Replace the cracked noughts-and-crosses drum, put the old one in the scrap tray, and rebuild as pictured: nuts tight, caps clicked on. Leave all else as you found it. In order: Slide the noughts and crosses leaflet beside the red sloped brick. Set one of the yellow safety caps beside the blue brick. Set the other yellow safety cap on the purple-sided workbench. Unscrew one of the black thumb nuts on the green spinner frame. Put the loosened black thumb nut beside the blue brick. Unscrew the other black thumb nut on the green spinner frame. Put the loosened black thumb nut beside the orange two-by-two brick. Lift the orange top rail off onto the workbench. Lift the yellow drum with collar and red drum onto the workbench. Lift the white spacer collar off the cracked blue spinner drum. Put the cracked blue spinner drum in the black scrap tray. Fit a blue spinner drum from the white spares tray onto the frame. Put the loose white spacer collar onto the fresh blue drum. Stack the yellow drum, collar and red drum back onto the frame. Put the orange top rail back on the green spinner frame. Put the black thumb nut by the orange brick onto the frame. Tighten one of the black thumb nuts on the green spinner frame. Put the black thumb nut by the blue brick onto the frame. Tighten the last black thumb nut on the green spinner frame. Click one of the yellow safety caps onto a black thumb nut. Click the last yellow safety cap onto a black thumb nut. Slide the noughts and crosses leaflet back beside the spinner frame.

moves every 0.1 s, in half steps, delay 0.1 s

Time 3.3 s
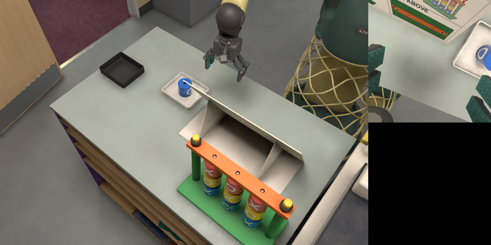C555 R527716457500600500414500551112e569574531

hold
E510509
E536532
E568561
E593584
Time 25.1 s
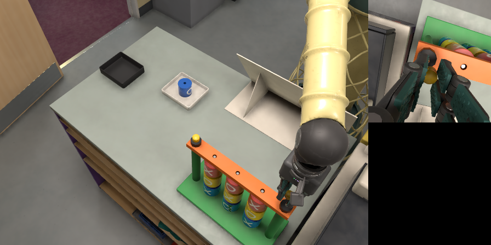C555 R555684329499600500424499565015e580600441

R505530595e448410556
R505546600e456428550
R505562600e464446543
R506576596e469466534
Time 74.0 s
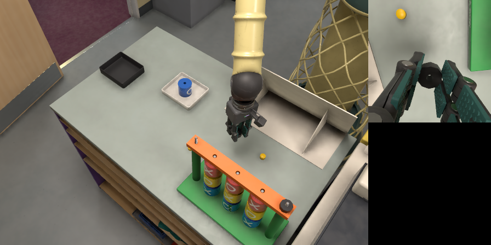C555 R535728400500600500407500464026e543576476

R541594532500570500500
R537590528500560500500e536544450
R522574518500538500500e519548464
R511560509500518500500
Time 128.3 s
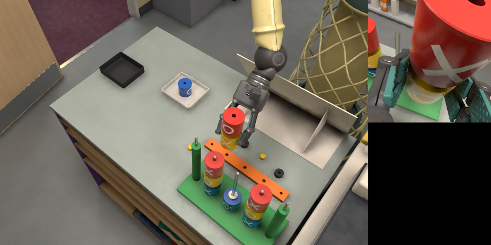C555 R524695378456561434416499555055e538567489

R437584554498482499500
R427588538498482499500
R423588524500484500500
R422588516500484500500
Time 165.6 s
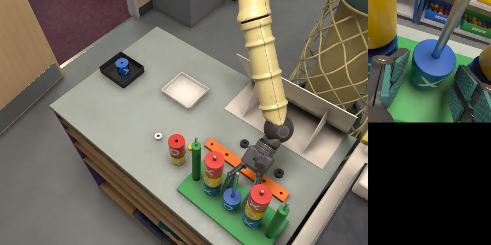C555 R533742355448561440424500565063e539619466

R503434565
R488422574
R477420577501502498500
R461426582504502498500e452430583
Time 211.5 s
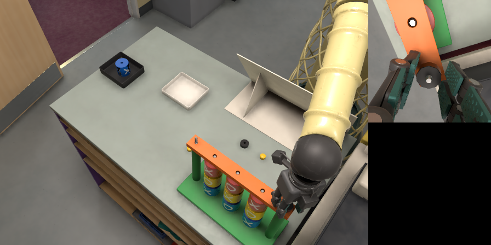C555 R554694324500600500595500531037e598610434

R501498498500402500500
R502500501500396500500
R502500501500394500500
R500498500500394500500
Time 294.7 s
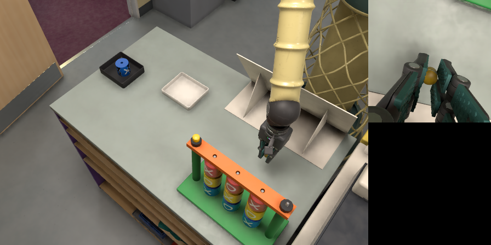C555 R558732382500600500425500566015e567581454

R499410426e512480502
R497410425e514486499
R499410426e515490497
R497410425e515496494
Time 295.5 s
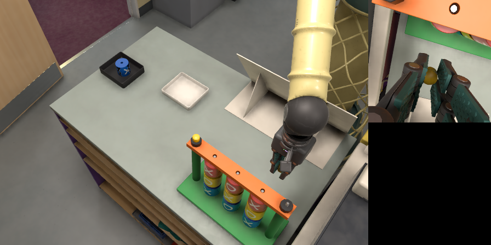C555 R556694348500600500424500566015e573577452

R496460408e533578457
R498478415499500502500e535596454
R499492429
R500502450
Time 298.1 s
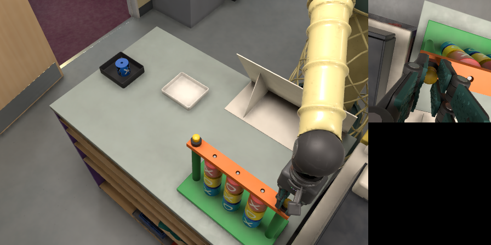C555 R554690324499600500424500566015e584609438

R500506500
R500502500
hold
hold
R500500500500500500519
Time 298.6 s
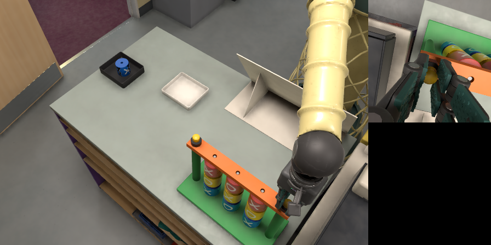C555 R554690324500600500424500565015e584609438

hold
hold
hold
hold
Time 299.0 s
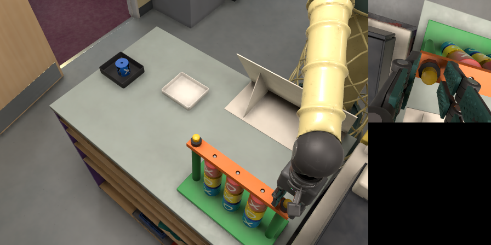C555 R554691324500600500424500565034e584609438

R502500501
hold
hold
hold
R500484500
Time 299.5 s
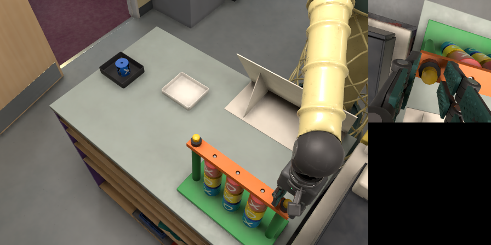C555 R554691324500600500424500566034e584609438

R500470500
R501460508500496500500
R505458522503490497515
R505458551507474495500
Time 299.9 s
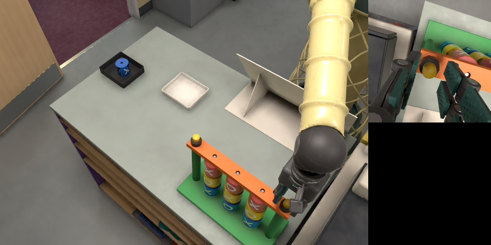C555 R555686325500600500424500565034e584604439

R509466580510458490500
R511472603510450485500e439396561
R514478615510444482500e431408568
R513482620511440481500e430426569
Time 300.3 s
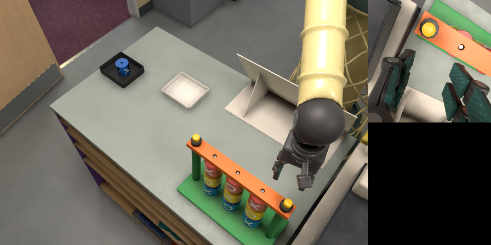C555 R557679340505600506409502542049e575583449

R513486620511440478500
R514488618509440476500
R515488619508440475500
R514488621506442474500
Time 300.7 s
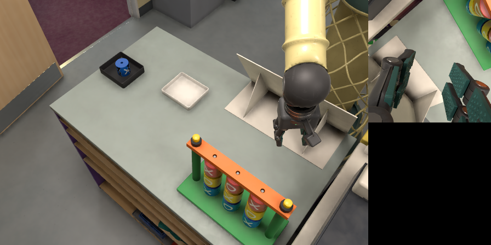C555 R560676366515598516401515499049e561568465

R513488620506442471500e426486576
R514492618504444470500e425498575
R517500618503446471500e427502575
R520510617500450472500
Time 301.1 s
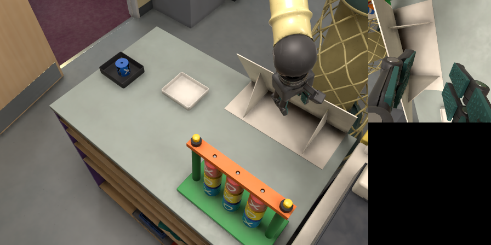C555 R564673392524593527415534459049e546563482

R523522610500454472500
R524538590502468478500
R523550563502480486500
R519546539
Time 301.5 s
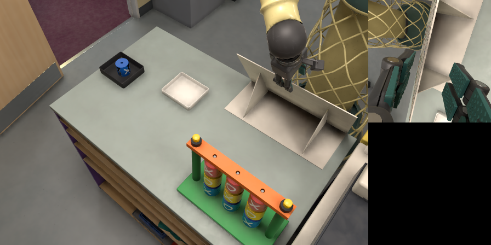C555 R569678414531589535440547435049e534565495

R513534521
R508518509
hold
hold
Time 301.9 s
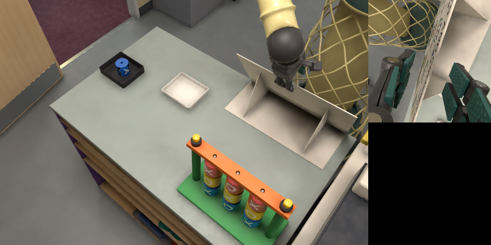C555 R572686420533587536444549433049e531568496

hold
R503510503
R506522508e494514498
R510534513e493518496
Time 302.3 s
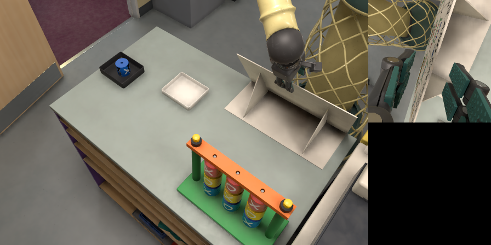C555 R573687421533587536444549433049e531569496

R513540516e495518493
R516544516e498518490
R516544516e498518490
R513536513e496516492
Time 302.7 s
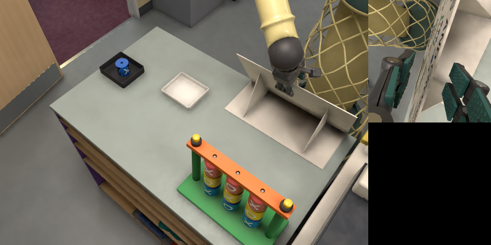C555 R575696424533587536444549433049e530573495

R508526512
R505514507
hold
hold
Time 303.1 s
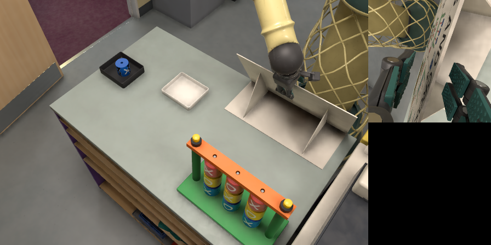C555 R577701426533587536444549433049e530575493

R501498498500500500460
R500498500500500500460
R500500500500500500460
R502500501500500500469
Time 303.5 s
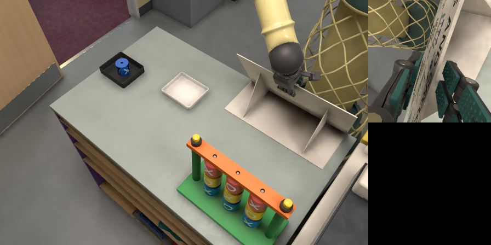C555 R577701426533587536444549433018e530575493

hold
hold
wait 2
R501492498
R498486496
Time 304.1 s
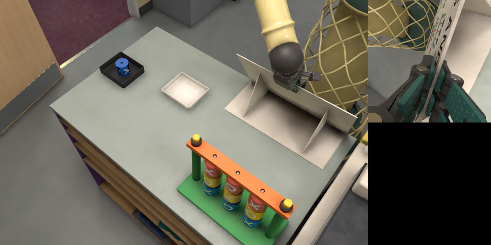C555 R577701426533587536444549433002e530575493

R488484490
R476490482
R460496472
R448498465
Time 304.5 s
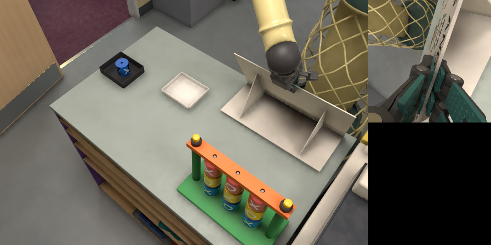C555 R573699423533587536444549433002e530575494

R442498460
R442498460
R442498460e496526489
R442498460e497526487
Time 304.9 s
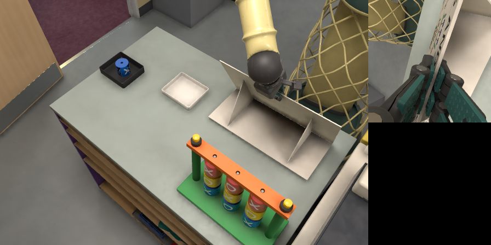C555 R560698415533587537444549433002e530579491

R442498460e500526484
R442500460e503526481
R442498460e504528480
R444498461
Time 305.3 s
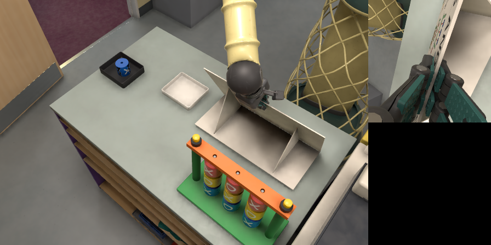C555 R547698406533587536444549433002e529585488

R444498461
R447500464
R459502471
R473506480
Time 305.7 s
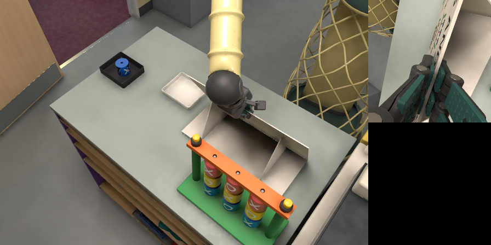C555 R535698398533587536444549433002e531591483

R488508490
R497510497500500500540
R502508501
hold
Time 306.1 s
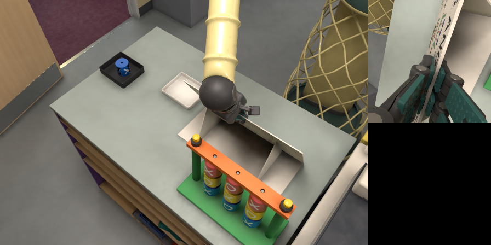C555 R532700396532587536444549433009e532594480

hold
hold
hold
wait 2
R495486496
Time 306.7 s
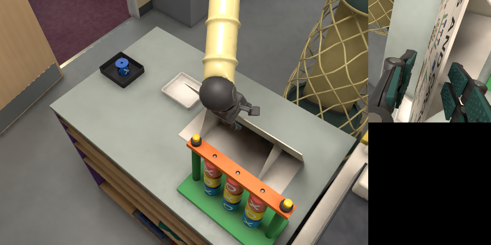C555 R532701396533587536444549433046e532595480

R490470490
R484450479
R482436472500502503500e510488490
R487430471501512508500
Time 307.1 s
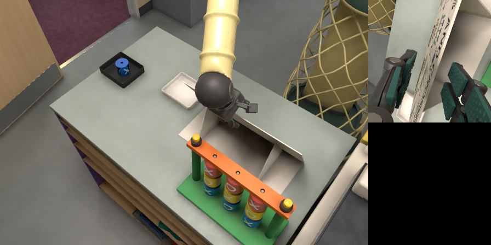C555 R529693393533587536444549433046e533593479

R500430474503528518540
R515428479503552531540
R528426482502572541540
R536428485498582543540
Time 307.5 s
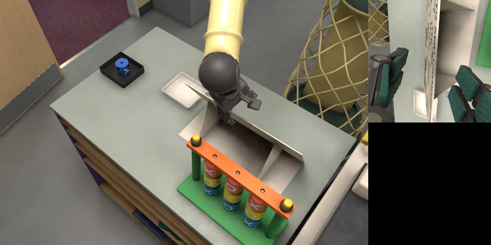C555 R529678388527592529420538454079e537583479

R541434488495586540525e548390524
R540440489493588536500e555394525
R537442489490588534500e568398518
R536444491487586528500
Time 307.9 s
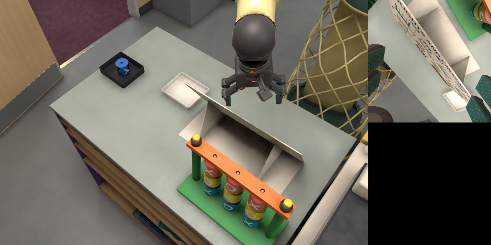C555 R538664385512598513402510515111e547559484

R536446491486580523500
R526460493489560514500
R517476496492536509500
R505490497496516505500
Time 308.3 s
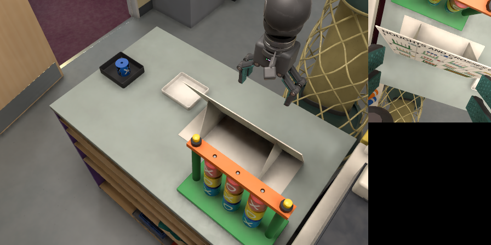C555 R544654383501600501421500562111e564541486

hold
hold
hold
R502498501500500500500
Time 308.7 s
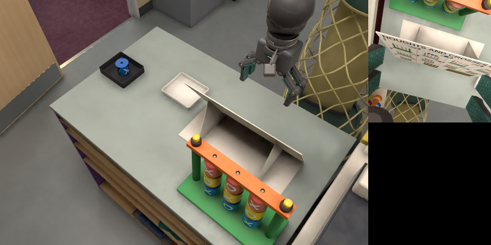C555 R544654383500600500424500565111e567538486

hold
R500500500
hold
hold
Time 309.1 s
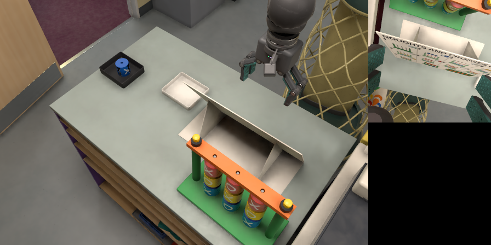C555 R544654383500600500424500565111e567538486

hold
hold
hold
hold
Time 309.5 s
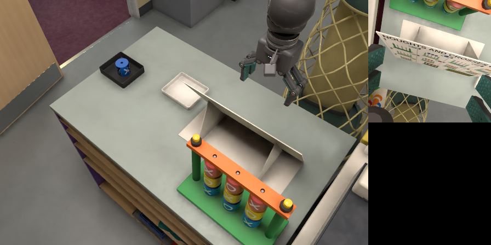C555 R544654383500600500424500565111e567538486

done
